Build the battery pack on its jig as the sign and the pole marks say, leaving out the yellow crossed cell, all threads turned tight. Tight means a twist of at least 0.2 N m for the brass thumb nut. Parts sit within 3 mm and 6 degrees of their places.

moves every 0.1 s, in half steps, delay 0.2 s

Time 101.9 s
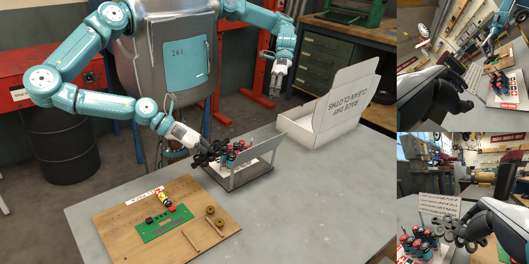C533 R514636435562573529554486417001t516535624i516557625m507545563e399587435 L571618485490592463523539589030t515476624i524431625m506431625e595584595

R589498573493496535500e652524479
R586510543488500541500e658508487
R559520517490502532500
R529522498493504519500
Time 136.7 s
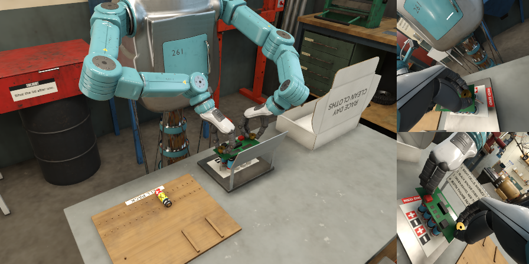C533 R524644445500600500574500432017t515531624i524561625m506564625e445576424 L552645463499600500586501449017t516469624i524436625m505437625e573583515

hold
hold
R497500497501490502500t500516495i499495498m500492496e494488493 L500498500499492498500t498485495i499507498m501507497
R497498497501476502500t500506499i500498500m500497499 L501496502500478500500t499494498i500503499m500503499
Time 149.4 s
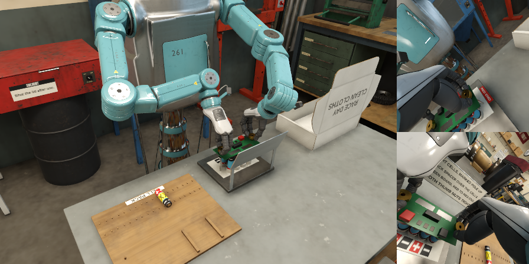C533 R523645444500600500539500408018t515529624i524562626m506563625e449596433 L552645463500600500558500418017t515469624i524436625m505438625e564580508

R500492500500428500500t500499500i500502500m500502500 L502492501499430498500t501501500i500498500m500499500
R498492501501406502500t500499499i500503500m500503500e431450467 L502492501499406498500t501501500i500498500m500498500e581510567
R498494501501392502500t499498499i500504500m500504500e433440469 L502492501500394500500t501501500i500498500e585510584
R498496501501392502500 L501496502501394502500i500499500m500499499e577514591
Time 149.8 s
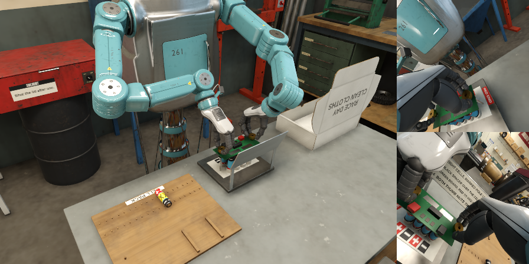C533 R524644444500600499564499423022t516526625i524564626m506564625e442591429 L552644463500600500579500438022t514472624i524435625m505435625e571581513

R498498501502400499500i500503500e473436478 L501498502499402502500t500501500i500501500
R500498500502410499500t500500501 L500500500498410501500t500501500i500501500
R499498498502420499500t500501500m500501500 L500500500500420500500t500502500i500499500m500499500
R501498498502428499500 L500500500501428502500m501498501
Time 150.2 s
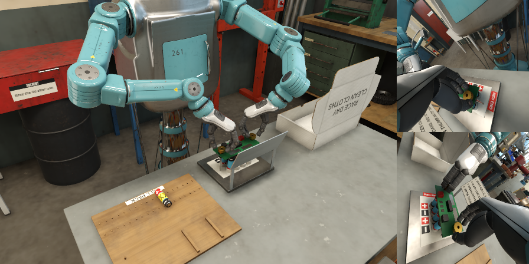C533 R523643444499600499599501487028t515525624i524568626m506568625e432579423 L552643464501600501600499508024t515473624i524433625m505434624e587584530

R501500498502430499500 L501502502498430501500
R501500498500426500500 L501502502500426500500
R502498501500422500500e532540512 L499500502500424500500e511508540
R501498502502418499500 L496500501500420500500e496540538
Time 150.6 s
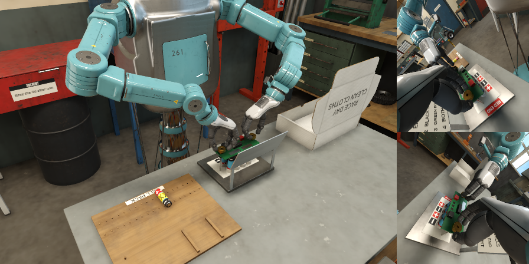C533 R523643443499600499591501541028t515525624i524569626m506568625e436571422 L552643464501600501580499560027t515474624i524433625m506432625e593584543

R499502502502410499500 L498500501500412500500e484560531
R500502500500404500500 L500500500500404500500
R502502499500396500500 L501502498498396501500
R502506499498390501500 L501506496498388499500
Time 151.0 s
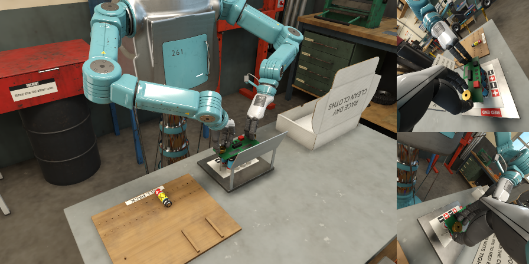C533 R523643443500600500552500585028t515526624i524569626m506568625e445578424 L551643464500600502534498594027t515474624i524432625m506432625e593590550

R501508502498386501500e610488546 L501508498499384498500
R500510500498386501500e604482552 L499508498499386498500
R501506498498418501500 L500506500499418498500
R501502498496464501500 L500504500501462498500
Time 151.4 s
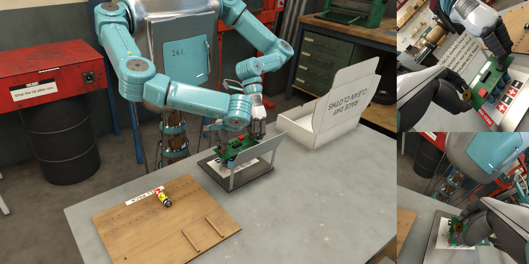C533 R524644444501600501476500597028t515526624i524569626m506568625e467578432 L552644464499600501456499590027t515474624i524432625m506432625e584602546

R499500498496492501500 L500502500
hold
hold
hold
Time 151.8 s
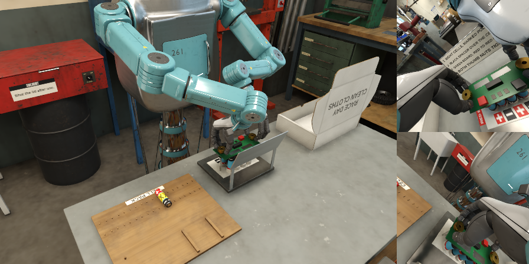C533 R524645444500600500443500582028t515526624i524569626m506568625e476577437 L552645464500600500426500568027t515474624i524432625m506432625e576607539

Rt500503500i500495499m500497500 L500500500500502500500t500497500i500502500m500504500
R499502498500502500500t500504500i500494499m500496500 Lt500495500i500503500m500505500
Ri500494500m500496500 L500500500500502500500i500503501m500505500
R500500500500510500500t500503500i500501500m500501500 L500500500500510500500t500496500i500503500m500505500
R499500498500546500500t500503500m500501500 L499500498500546500500t500498499i499501499m500502499
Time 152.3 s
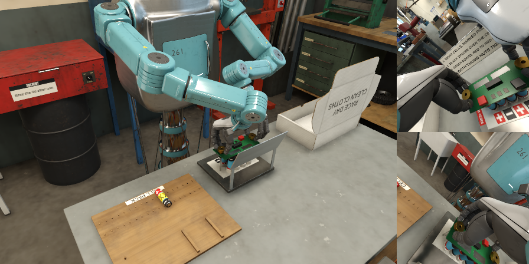C533 R524645444500600500443500582023t515528624i524566625m506566625e476577437 L552645464500600500427500568023t515472624i524434625m506435625e577607540

R499502498500586500500t500502499i499496499m500498499e431506459 L500502500500586500500t501490497i499504498m500505497
R500500500500608500500t501509497i499492498m500494498 L500500500500608500500t501483495i499507498m500507496
R500498500499612498500t502515495i499489497m500490497 L501500502501612502500t501481494i499507498m500508497e560440544
R500498500501606498500t502517495i498489497 L500500500501608502500i499508498
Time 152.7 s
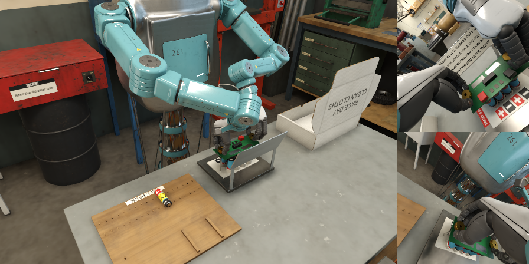C533 R524645443500600499463501593021t515530624i524566625m506567625e468578432 L552645464500600501445500583020t516471624i524435625m506437625e583603545

R499498498501600498500e407492472 L500500500501600502500m499509497e536436503
R499498498501594498500 L500500500501592502500t500484495
R501498498499586498500 L500500500501584502500
R501500498499582498500 L500500500501582502500
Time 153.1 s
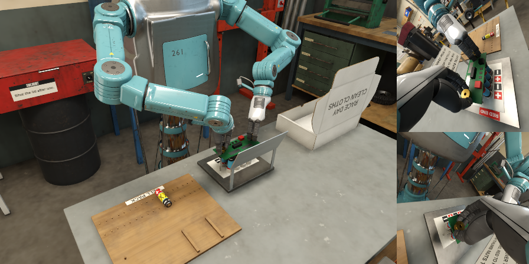C533 R523645444499600499548501588018t515531624i524564625m506564625e447578425 L552645464501600501529499596017t516469624i524436625m506437625e593591550

R502500499499578498500 L500500500501580502500
R500498500499574498500e468498498 L500500500501576502500
R500500500500572500500e468524505 L500498500498572501500
R502500499500576500500 L500498500498576501500
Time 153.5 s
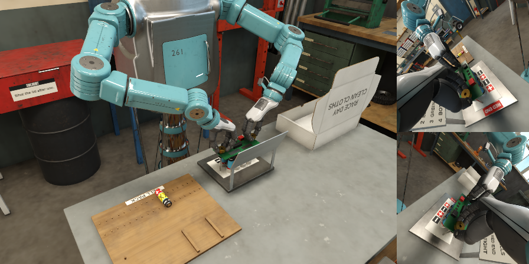C533 R523645444499600499590501544018t516531624i524564625m506564625e436574422 L552645464500600501578499562017t516469624i524436625m506437625e592586543

R502500499499582498500 L500500500500582500500
R502500499499588498500 L500500500500588500500
R501500498499600498500 L498500501499600498500e440476411
R503498497499610498500 L501500502499610498500
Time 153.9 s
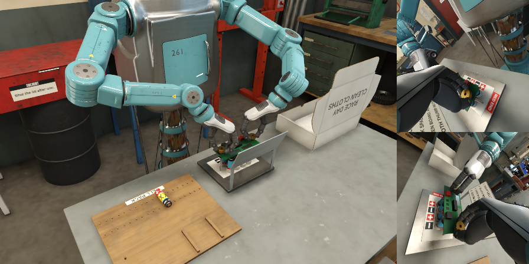C533 R523645444499600500600501490018t516531624i524564625m506564625e432581424 L552645463499600500599500511017t516469624i524436625m506437625e586586531

R503498497499614498500e576554533 L501500502501614498500
R503498497498608499500 L501500502501606498500
R501498498498570501500 L501500502502568499500
R501498498498526501500 Lt500483494
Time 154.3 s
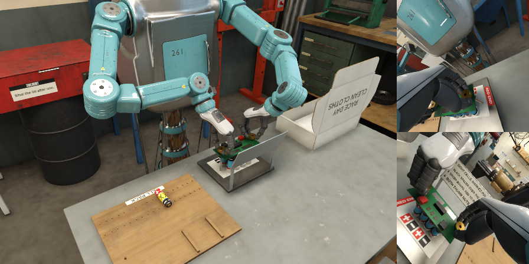C533 R523645444500600501565501424018t515530624i524563625m506563625e441593430 L552645463499600500579500439017t516469624i524436625m506437625e571582513

L502500501499504498500
hold
hold
R501498498498490501500t501514496i499494498m500496498 L502498501499490498500t500487496i499505498m500506497
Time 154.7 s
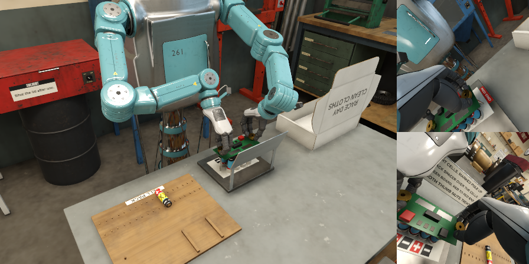C533 R523645444501600500539500408018t515530624i524563625m506563625e448597433 L552645463499600501557501418017t515470624i524437625m506438625e563580508

R501496498498476501500t500505499i500498500m500499500 L502496501499476498500t500496499i500502500m500502499
R501492498501448502500t500499500i500501500m500501500e462468473 L502494501499450498500t500501500i500499500m500499500e543500530
R501490498501422502500t500499500i500501500m500501500e443452466 L502492501500422500500t501501500i500499500
R499492498500400500500t499499500i500502500m500502500e430444465 L502490499500400500500t501501500i500498500m500499500
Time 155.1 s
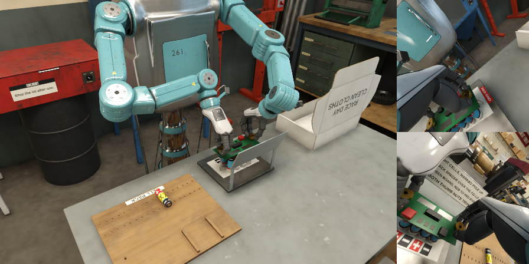C533 R523645444500600499545499411019t516529624i524563625m506563625e447597433 L552645463500600500563500423018t514470624i524436625m506437625e565581509

R499494498501390502500t499499500i500503500m500503500e433440469 L502492499500390500500t501502500i500498500m500499500
R498496499501392502500 L502496501500394500500i500498500m500499499
R500498500502400499500i500502500m500502500e481432476 L501500502498402501500i499500500
R500498500502410499500t500499500 L501500502498412501500i500501500m500499500e548504578
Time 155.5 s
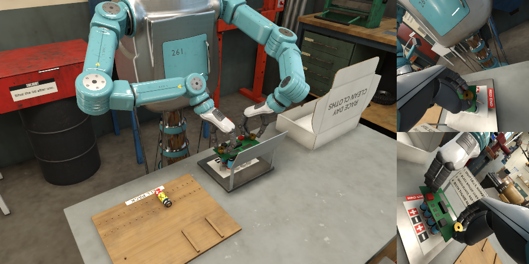C533 R523643444499600499590500457023t515527625i524566625m506566625e434586426 L552643463501600501598499478023t515472624i524434625m506435626e581582522

R501498496502420499500i500501500m500501500 L501500502499420502500t500501500i500499500m500498500
R501498496502426499500 L500500500499426502500
R503498495501428498500 L500502500500426500500
R503498497499422498500e529532509 L499500502500422500500m501499500
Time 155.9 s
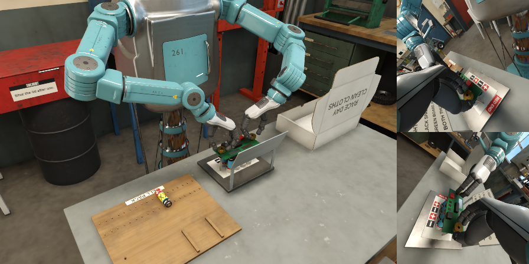C533 R523643444499600499597501522026t515526625i524567625m506568625e433573422 L552643464501600500591499542025t515474624i524434625m506433625e591584539

R502500499500416500500e539548514 L497500503500418500500e505526540
R501500502502410499500 L496500501501414502500e487560537
R501498502500406500500 L500500500500406500500
R502500499500400500500 L503500497498398499500
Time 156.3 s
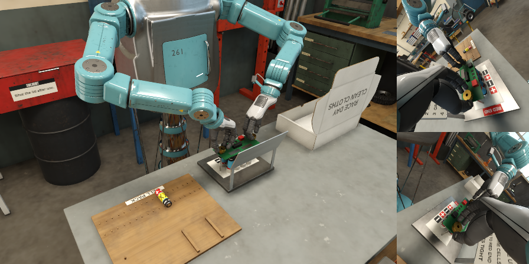C533 R523643443500600499570501571027t515526625i524568625m506568625e440578424 L552643464501600501554499584027t515474624i524432625m506432625e595585548

R502506499498392501500 L501504496498390499500
R500510500498388501500e611490542 L501508498500386500500
R500510500498386501500e607480549 L501508498499386498500
R501506498498402501500e585484545 L500508500499402498500
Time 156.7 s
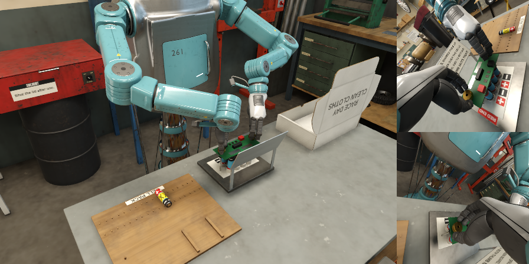C533 R524643444500600500515500599027t515526625i524568625m506568625e458580429 L552643464500600501495499600027t515474624i524432625m507432625e589597549

R501502498496444501500 L498506501499444498500
L498502501501482498500
L500500500
hold
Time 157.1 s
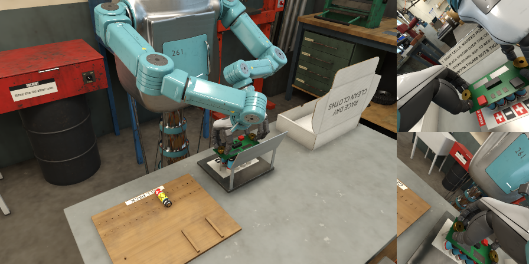C533 R524645444500600501443500582027t515526625i524568625m506568625e475578437 L551645464499600499427500569027t515474624i524432625m507432625e577606540

hold
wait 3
Rt500505500i500495500m500496500 Lt500497500i500503500m500504500
R500500500500502500500t500506500 L499500498500502500500t500496500
Rt500506500i500495500m500495500 Li500504500m500504500
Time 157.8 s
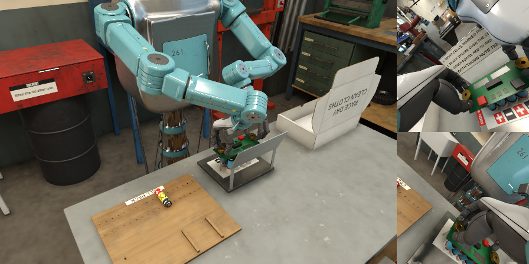C533 R524645444500600499443501582027t515526625i524568625m506568625e475578437 L551645464500600500427500568027t515474624i524432625m507432625e577606539

R499502498500510500500t500502500i500500499m500501500 L500502500500510500500t500501500i500504500m500504500
R499502498500546500500t501507498i499495499m500497499 L500502500500546500500i500501500m500499500
R499502498500586500500t502514495i499492497m500493497 L500502500501586502500t501493499i499501500m500502499
R498500499500608500500t502519493i498488497m499490496e404506452 L501500502501608502500t501485496i499505498m499506497
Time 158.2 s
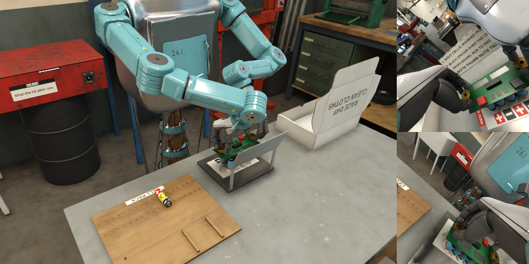C533 R524645444500600499446501584020t515530625i524565626m506565626e475578436 L551645463500600500429500571021t515472624i524436625m507436625e578606540

R498500501501612498500 L501498502500612500500t502481494i499508497m499509496
R500500500501604498500 L500500500500606500500i499509497
R500500500501596498500t503517494e410494475 L500498500501596502500t501484495m500510497e535434501
R500500500500592500500 L502498499501590502500m500509497
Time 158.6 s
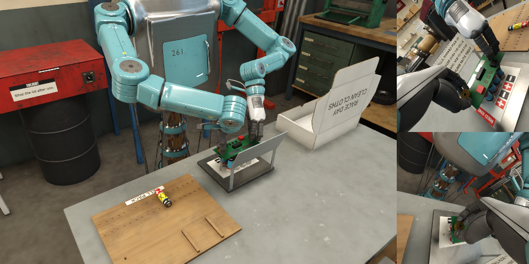C533 R523645443500600499513501599017t514532624i524564625m506564625e457579428 L551645464501600501492499600018t516469624i524436625m506436625e589597550

R502500499500588500500 L502498499501586502500
R501500498499586498500 L502498499501584502500
R500500500501580498500 L502498499499580502500
R500500500501574498500 L499498498499576502500
